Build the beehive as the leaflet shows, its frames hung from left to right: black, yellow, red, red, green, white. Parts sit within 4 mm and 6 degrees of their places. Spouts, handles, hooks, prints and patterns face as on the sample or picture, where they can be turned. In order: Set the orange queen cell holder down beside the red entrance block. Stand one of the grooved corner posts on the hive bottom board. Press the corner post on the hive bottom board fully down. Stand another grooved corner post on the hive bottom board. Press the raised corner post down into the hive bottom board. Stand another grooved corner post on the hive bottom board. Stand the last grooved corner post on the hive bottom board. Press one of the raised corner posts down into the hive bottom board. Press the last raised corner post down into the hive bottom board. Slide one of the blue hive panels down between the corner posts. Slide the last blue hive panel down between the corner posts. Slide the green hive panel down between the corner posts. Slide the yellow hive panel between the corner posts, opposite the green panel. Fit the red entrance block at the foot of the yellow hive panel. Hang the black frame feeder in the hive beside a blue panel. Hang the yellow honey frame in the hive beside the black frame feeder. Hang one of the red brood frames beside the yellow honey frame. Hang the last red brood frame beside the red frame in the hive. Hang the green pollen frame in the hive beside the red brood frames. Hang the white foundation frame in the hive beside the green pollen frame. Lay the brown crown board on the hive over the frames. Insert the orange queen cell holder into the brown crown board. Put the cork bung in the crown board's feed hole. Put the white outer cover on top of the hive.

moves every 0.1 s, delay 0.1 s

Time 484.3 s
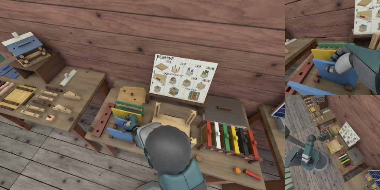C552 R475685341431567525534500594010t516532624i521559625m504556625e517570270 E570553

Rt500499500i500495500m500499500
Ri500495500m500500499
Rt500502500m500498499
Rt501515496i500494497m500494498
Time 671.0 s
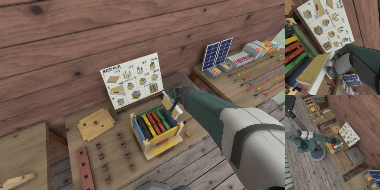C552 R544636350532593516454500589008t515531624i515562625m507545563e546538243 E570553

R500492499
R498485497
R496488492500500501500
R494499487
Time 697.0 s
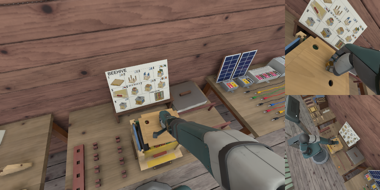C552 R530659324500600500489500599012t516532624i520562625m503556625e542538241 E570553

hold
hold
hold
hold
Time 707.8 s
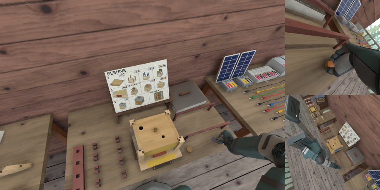C552 R633710320500600500561500579020t516529624i521564626m504563625e595578265 E570553

hold
R500490500
R500478500
R500464499
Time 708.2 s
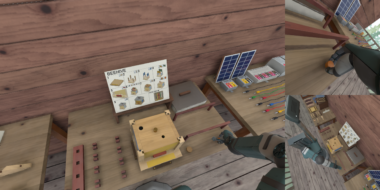C552 R633707320500600500561500579020t515529624i521564626m504563625e594577264 E570553

R500455499
R500448500
R499445500
R496444499
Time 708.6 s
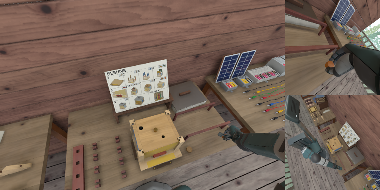C552 R633688320501600500561500579020t515529624i521564626m504563625e589563258 E570553

R492445499500499500500
R482449499500497500500
R471455498500495500500
R459465497499494500500
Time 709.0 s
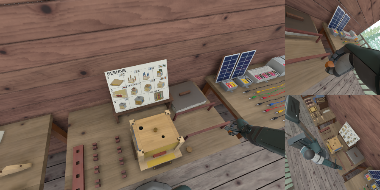C552 R627666319501600501559499581020t515529624i521564626m504563625e580549248 E570553

R451475497499492501500
R446485497499491501500
R444492497500490500500
R443497497500489500500
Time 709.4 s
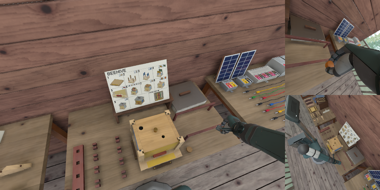C552 R607656317501600500549500587020t515529624i521564626m504563625e568539239 E570553

R442500497500489500500
R441501497500488501500
R441501497500488501500
R441501497499487501500
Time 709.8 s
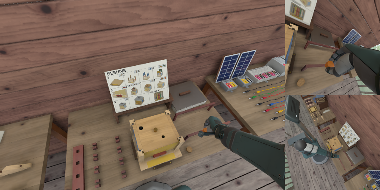C552 R584656315501600500534499594020t515529624i521564626m504563625e559536235 E570553

R441501497500486501500
R440501497500486500500
R440500497500486501500
R440500497500485501500
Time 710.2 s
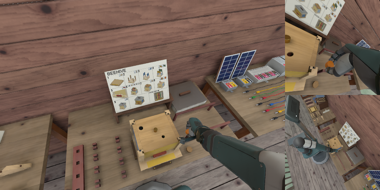C552 R561656313501600500515500599020t515529624i521564626m504563625e552534232 E570553

R440501497500485501500
R442506497500486501500
R449511497500487501500
R467517498
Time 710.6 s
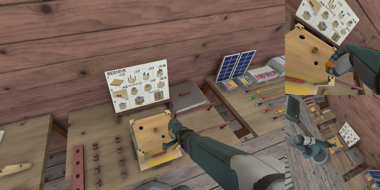C552 R539658312501600500494500600020t515529624i521564626m504563625e547533231 E570553

R485519499500497501500
R495514500
hold
hold
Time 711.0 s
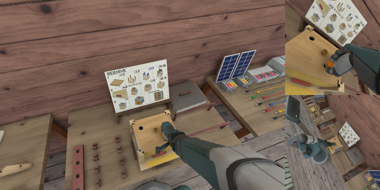C552 R533664311500600500490500599020t515529624i521564626m504563625e544536237 E570553

hold
hold
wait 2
R500501501499500500500
R499501502499501501500
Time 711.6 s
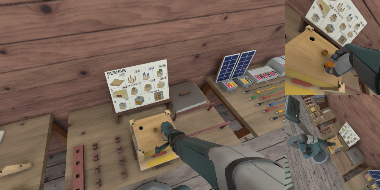C552 R533664311500600500490500599020t515529624i521564626m504563625e544536238 E570553

R499501502
R500502501
R501503500
R500503500
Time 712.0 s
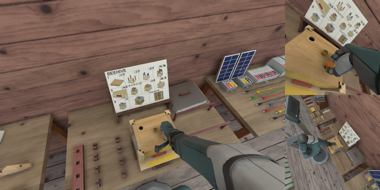C552 R532665312499600499491501600020t515529624i521564626m504563625e544536239 E570553

R500504499
R500506499
R500508500
R500508500
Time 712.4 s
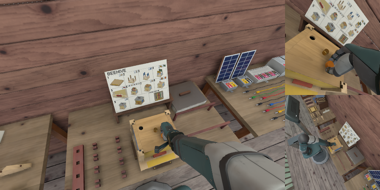C552 R532667312499600499491501600020t515529624i521564626m504563625e544537240 E570553

R500507500
R500506499
R501505499
R500505500499500500500
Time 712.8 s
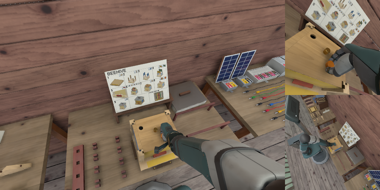C552 R532669312499600500491500600020t515529624i521564625m503563625e543538243 E570553

hold
R501504499t503515496
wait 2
R500502500t501508498i500494498m500499499
R500500500t499500500i499500500m500500501
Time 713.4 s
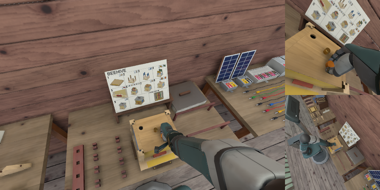C552 R532669312499600500491500600020t515528624i521564625m503563625e543538243 E570553

Rt500498500i500502500m500502500
R500499500t500496500i500504500m500504500
R500491500t500490500i500511500m500511500
R502483500500501500500t500484500i500517500m500517500
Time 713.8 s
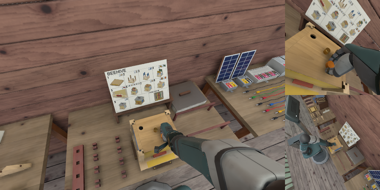C552 R532669312499600499491501600025t515526624i521566625m503565625e543538243 E570553

R509481498500503500500t500489500i500512500
R520484496500505500500m501508500
R535491494500509500500
R547496492500512500500
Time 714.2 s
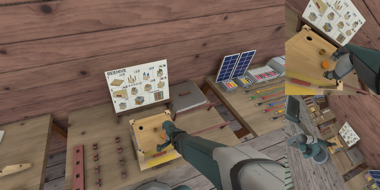C552 R536662311499600499494501600054t515513624i521581625m504581625e545535236 E570553

R553500491500513499500
R555501491501514499500
R556505491501514499500
R554511491500514499500
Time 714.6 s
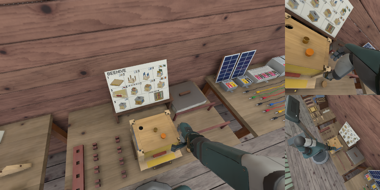C552 R556661308499600500513500599054t515512624i521581625m504581625e551534233 E570553

R550522492500512499500
R543532493500510499500
R530542495500507499500
R517549497
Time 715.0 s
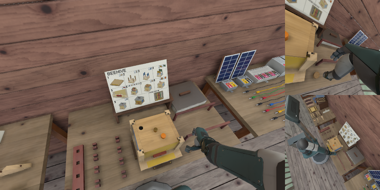C552 R575669305500600500530500595054t515512624i521581625m504581625e558538240 E570553

R508552499
R503550499
R501538499
R500526499
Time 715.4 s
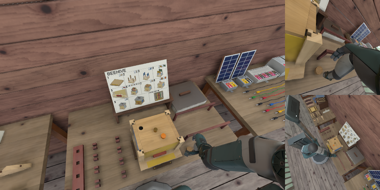C552 R579690305500600500533500594054t515512624i521581625m504582625e566551258 E570553

R500513500
hold
hold
hold
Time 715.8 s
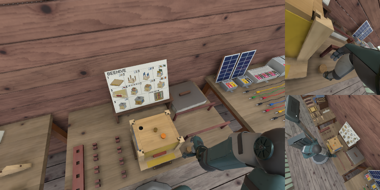C552 R579697305501600500533500594054t515512624i521581625m504581625e568557264 E570553

hold
R498501491500501500500
R495502482
R493503477
R494505480
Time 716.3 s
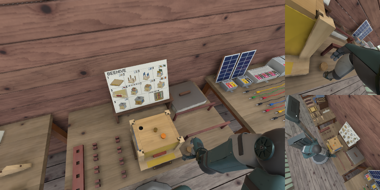C552 R578697301500600500533500594054t515512624i521581625m504582625e569557264 E570553

R502508502
R509510524
R508516525
R503522511
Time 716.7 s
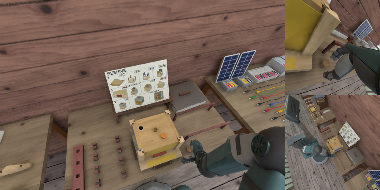C552 R578700302500600500533500594054t515512624i521581625m504582625e570560266 E570553

R501522502
R501517500
R500509500
R500503500
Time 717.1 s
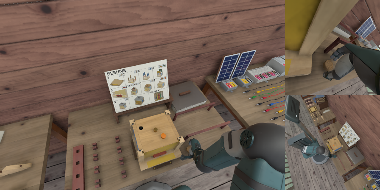C552 R579709304500600500533500594054t515512624i521581625m504582625e571568271 E570553

hold
R500500500
Rt500507500i500494500m500494500
Rt500513500i500488500m500488500
R499500500500500500500i500488500m500488500
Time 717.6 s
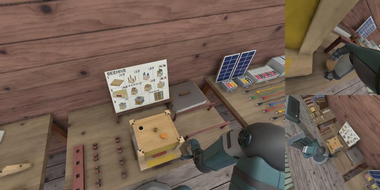C552 R579710304500600500533500594052t515513624i521580626m504580625e572569272 E570553

Rt500511500i500487500m500488500
Rt500510500i500494500m500493500
Rt500497500i500500499m500498500
Rt501510497i500492497m500498498
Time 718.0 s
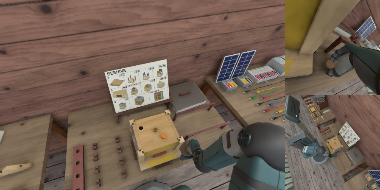C552 R579710305500600500533500594030t515523625i521569626m504567626e572569272 E570553

Rt502522493i499484495m500494497
Rt503531489i499480494m500492497
Ri499480494
Ri499479493m500491497
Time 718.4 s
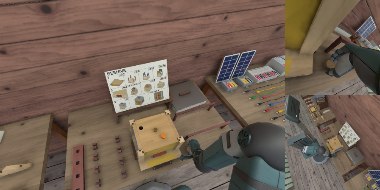C552 R579710305500600500533500594028t515525624i521568625m504567625e572569272 E570553

Rt505528491
Rt506527491i499482495
hold
hold
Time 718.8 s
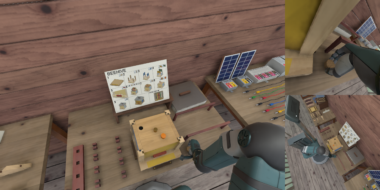C552 R579710305500600500533500594027t516525624i521569625m503566625e572569272 E570553

Rt502527491m501492497
Rt500527491
hold
hold
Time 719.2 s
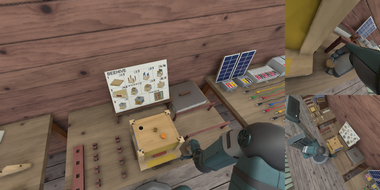C552 R579710305500600500533500594027t517525624i522569626m504566625e572569272 E570553

hold
hold
R500495500
R500491499
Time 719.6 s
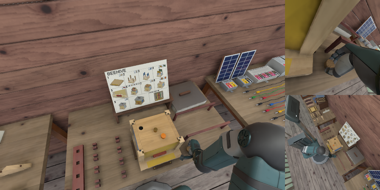C552 R579710305500600500533500594027t516526624i522569626m504566625e572569272 E570553

R500489499
R500488500
R500484500
R500479500
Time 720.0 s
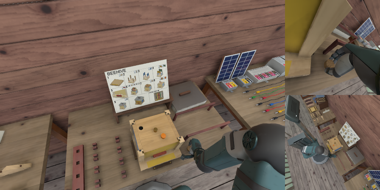C552 R579705304500600500533500594027t516526624i522569626m504566625e571565270 E570553

R500477499
R500477500
R500476500
R500474500
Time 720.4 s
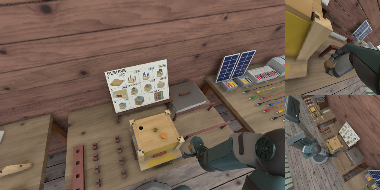C552 R579695304500600500533500594027t516526624i522569626m504566625e568557263 E570553

R500473500
R499473500
R499473500
R498473500
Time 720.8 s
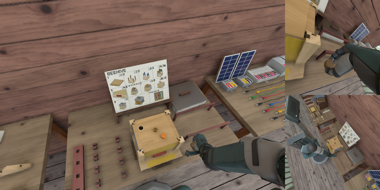C552 R579684304500600500533500594027t516526624i522569626m504566625e565548254 E570553

R498474500500499500500
R497474501
R494475502500498500500
R490476503500497500500
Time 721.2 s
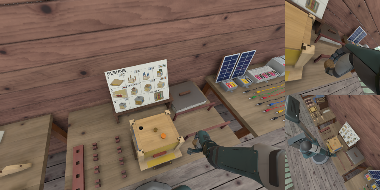C552 R578673305500600500532499595027t516526624i522569626m504566625e561540244 E570553

R488477503500496500500
R486478503500496500500
R483481504500496500500
R479485505499495501500
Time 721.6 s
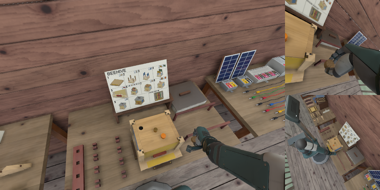C552 R573664306501600501527499596027t516526624i522569626m504566625e557535235 E570553

R477487506499494500500
R477488506500493500500
R476490506500493500500
R474493507500493500500
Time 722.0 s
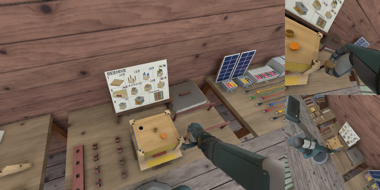C552 R564658308501600500518500598027t516526624i522569626m504566625e553533230 E570553

R473496507500493501500
R473497507500493501500
R473497507500493500500
R472498507500493500500
